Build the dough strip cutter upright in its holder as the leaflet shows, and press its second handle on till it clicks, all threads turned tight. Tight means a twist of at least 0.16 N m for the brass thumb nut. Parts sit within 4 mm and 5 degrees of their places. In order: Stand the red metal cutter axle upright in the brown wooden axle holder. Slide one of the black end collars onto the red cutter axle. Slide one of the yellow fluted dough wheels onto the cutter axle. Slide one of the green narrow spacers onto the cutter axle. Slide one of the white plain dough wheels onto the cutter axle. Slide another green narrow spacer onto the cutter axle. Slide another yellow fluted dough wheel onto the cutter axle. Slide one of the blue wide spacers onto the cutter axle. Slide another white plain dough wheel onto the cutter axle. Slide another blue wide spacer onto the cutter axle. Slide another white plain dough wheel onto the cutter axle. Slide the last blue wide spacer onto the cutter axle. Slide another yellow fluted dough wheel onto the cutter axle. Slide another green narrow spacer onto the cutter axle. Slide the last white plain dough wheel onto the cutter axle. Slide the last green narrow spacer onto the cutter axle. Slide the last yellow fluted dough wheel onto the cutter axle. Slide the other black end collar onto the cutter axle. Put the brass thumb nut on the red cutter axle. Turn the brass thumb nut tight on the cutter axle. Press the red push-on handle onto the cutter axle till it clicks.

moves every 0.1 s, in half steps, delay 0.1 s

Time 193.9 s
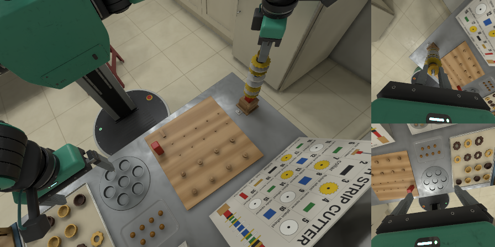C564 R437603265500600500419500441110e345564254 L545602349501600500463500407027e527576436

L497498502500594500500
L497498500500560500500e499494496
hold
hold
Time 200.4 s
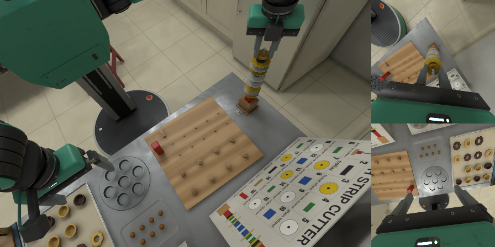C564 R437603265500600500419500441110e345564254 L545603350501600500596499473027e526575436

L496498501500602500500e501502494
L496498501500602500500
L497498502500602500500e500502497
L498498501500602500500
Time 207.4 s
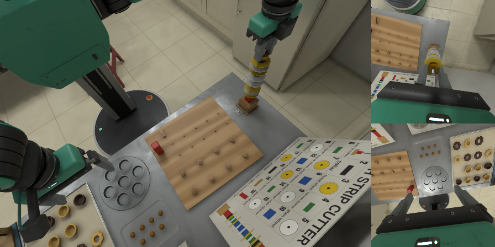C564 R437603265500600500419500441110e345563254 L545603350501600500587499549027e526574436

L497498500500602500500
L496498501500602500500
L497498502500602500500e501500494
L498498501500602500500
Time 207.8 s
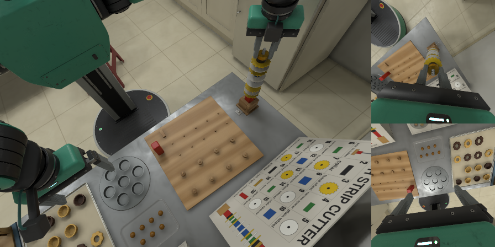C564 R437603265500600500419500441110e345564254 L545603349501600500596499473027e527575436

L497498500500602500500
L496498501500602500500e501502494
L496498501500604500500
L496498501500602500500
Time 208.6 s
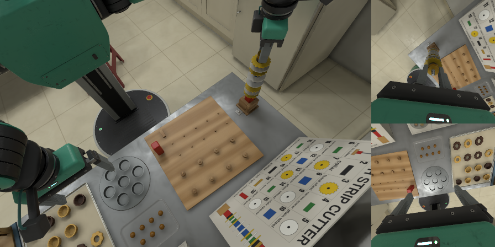C564 R437603265500600500419500441110e345563254 L545603349501600500472501404027e527576436

L497498500500602500500
L497498500500594500500
L496498501500558500500e501500494
L497498502500520500500
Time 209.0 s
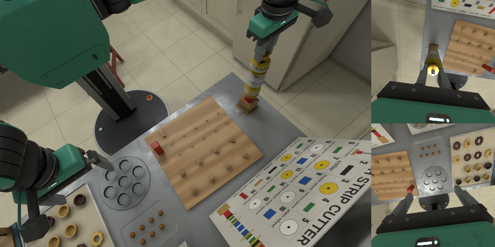C564 R437603265500600500419500441110e345564254 L545603349501600500416501445027e527577436

hold
hold
L497498500500498500511
hold
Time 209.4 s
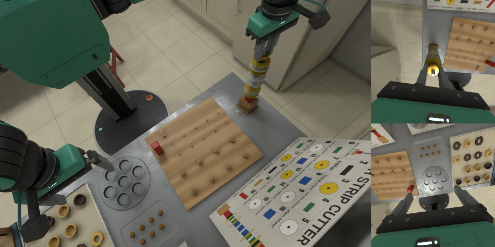C564 R437603265500600500419500441110e345563254 L545603350501600500414501449027e527577436

hold
hold
L496496501500494500500
L497496502500458500500
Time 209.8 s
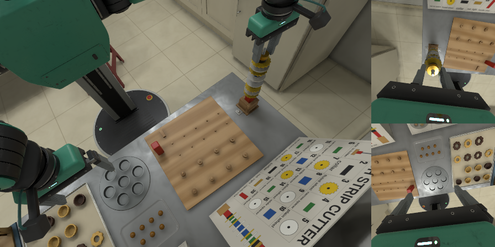C564 R437603265500600500419500441110e345564254 L545603349501600500415501448038e527577436

L498498501500418500500e499494496
L497498500500400500500
L496496501500398500500
L496496501500398500500
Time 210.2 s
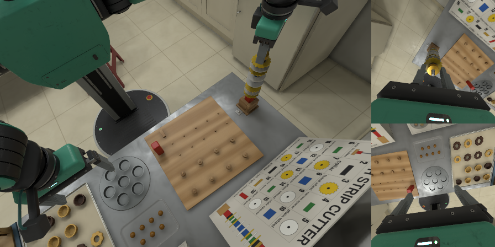C564 R437603265500600500419500441110e345564254 L545603349501600500460500408038e527576436

L498498501500398500500e499492496
L497498500500398500500
L496496501500400500500
L496496501502400499500
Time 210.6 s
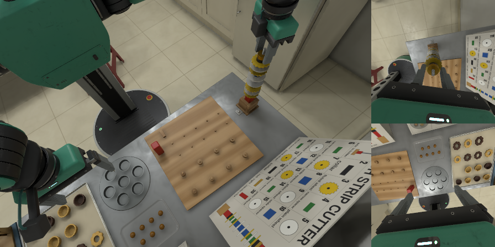C564 R437603265500600500419500441110e345564254 L545603349501600500537500407038e526575436

L498498501502398499500e501496494
L497498500500398500500
L496498501500398500500
L497498502500398500500e499494496
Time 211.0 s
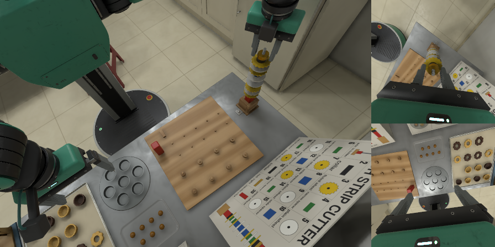C564 R437603265500600500419500441110e345563254 L545603349501600500592499460038e526575436

L498498501500398500500
L497496500500398500500
L497496500500398500500
L498498501500398500500e499492498
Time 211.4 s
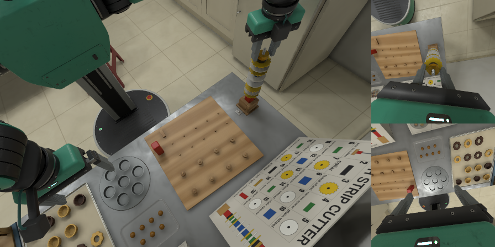C564 R437603265500600500419500441110e345564254 L545603349501600500593499536038e526574436

L497498502500396500500
L496496501500398500500
L497498500500400500500
L497498500500398500500e499492496
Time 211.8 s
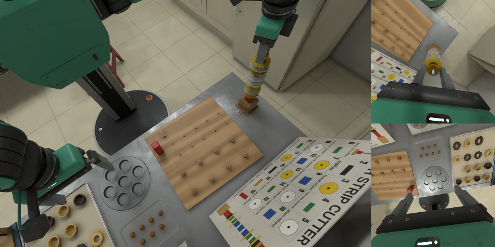C564 R437603265500600500419500441110e345564254 L545603349500600500540500592038e526573437

L496496501500398500500
L496496501499398498500
L498498501502398499500
L498498501500398500500
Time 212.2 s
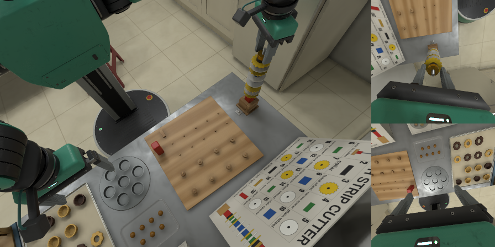C564 R437603265500600500419500441110e345564254 L545603350501600500464501593038e526573437

L497498500500398500500e499492498
L496498501500398500500
L496496501499404498500
L497498502499440498500
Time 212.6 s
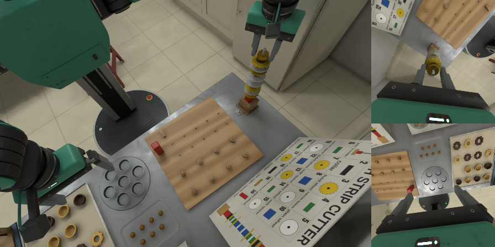C564 R437603265500600500419500441110e345564254 L545603349501600500409501541038e526572437

L498496501500480500500
hold
L497498500500500500462
hold
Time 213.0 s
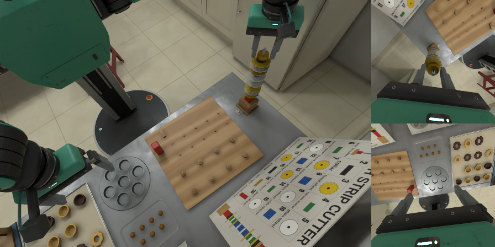C564 R437603265500600500419500441110e345564254 L545603350501600500403501524038e526572437

hold
hold
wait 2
L496498501500544500500
L496498501500588500500e501500494
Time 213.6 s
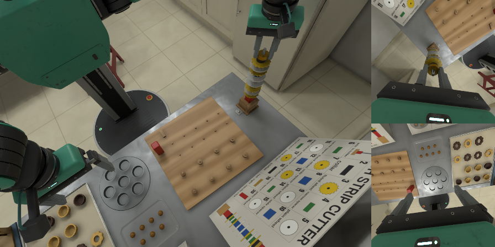C564 R437603265500600500419500441110e345564254 L545603349501600500404501529027e526572437

L497498502500602500500
L498498501500602500500
L497498500500604500500e501502492
L497498500500604500500
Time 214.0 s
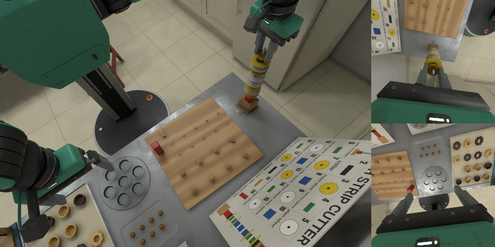C564 R437603265500600500419500441110e345564254 L545603350501600500452500588027e526573437

L496498501500602500500
L496498501500604500500e501502494
L497498500500602500500
L497498500500604500500
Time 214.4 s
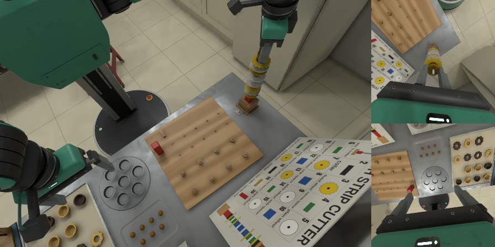C564 R437603265500600500419500441110e345564254 L545603350501600500529500596027e526573437

L496498501500602500500e501500494
L497498502500604500500
L498498501500604500500
L497498500500602500500
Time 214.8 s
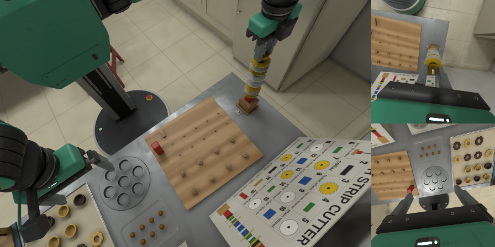C564 R437603265500600500419500441110e345564254 L545603350501600500588499547027e526574436

L496498501500602500500e501502494
L496498501500604500500
L497498500500604500500e501502494
L497498500500602500500
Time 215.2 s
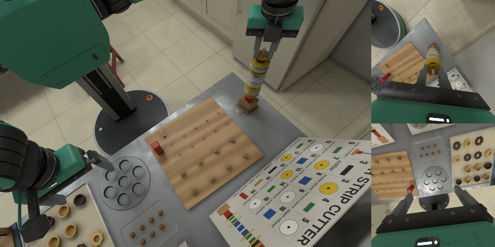C564 R437603265500600500419500441110e345564254 L545603350501600500595499470027e526575436

L496498501500602500500e501500494
L496498501500604500500
L496498501500604500500
L498498501501604502500e501502494
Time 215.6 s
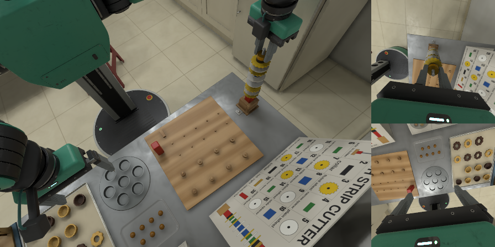C564 R437603265500600500419500441110e345564254 L545603349502600500546499411027e527575436

L498498501501602502500
L496498501500600500500
L496498501500592500500e501502494
L497498502500578500500
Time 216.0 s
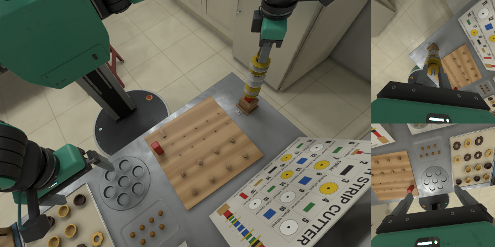C564 R437603265500600500419500441110e345563254 L545603349502600500471500404027e527576436

L496498501500566500500
L496498501501558502500
L497498500501550502500
L497498500500500500500
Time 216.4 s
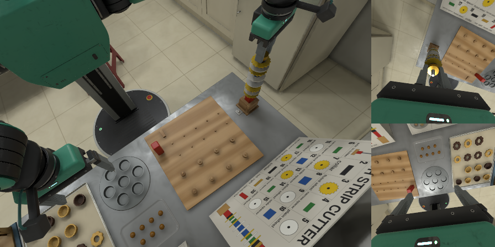C564 R437603265500600500419500441110e345563254 L545603349501600500430501428027e527577436

hold
hold
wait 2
L497498502500500500513
hold
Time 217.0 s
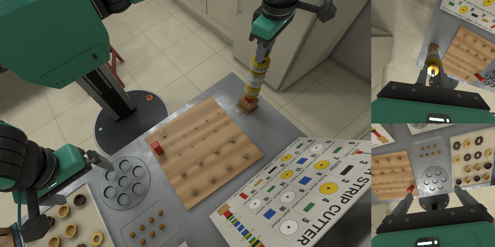C564 R437603265500600500419500441110e345563254 L545603349501600500433501426027e527577435

hold
L497496500
hold
L497482500
L496462501
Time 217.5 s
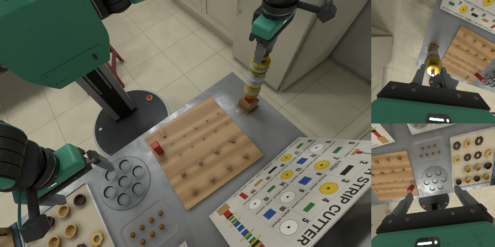C564 R437603265500600500419500441110e345563254 L545603349501600500433501426040e527577436

L481450491
L458452478500502500506
L430482463500506500500e500482468
L409528451500508500500
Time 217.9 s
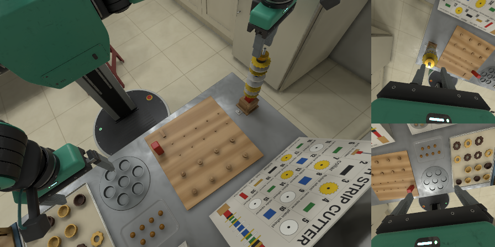C564 R437603265500600500419500441110e345563254 L541594347501600500433501426044e527574432

L398558445500508500500
L396566443500508500500
L395564444500508500500e502512444
L394564443498508501500e500508437
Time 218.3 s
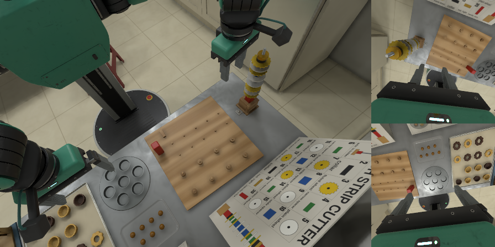C564 R437603265500600500419500441110e345564254 L520605335502600500428501430046e527575424

L395564444498508501500
L395564444500508500500
L395564444500508500500
L396564443498508501500
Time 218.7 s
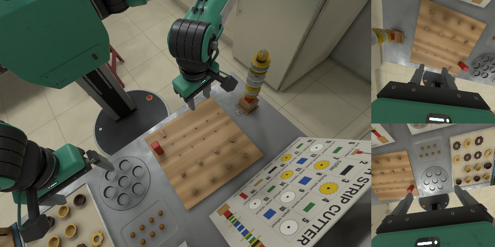C564 R437603265500600500419500441110e345563254 L498619322502600500424502435046e527578408

L395564444500510503500e479522407
L395564444498510501500e471520403
L403560449498508501500
L410558456498506501500
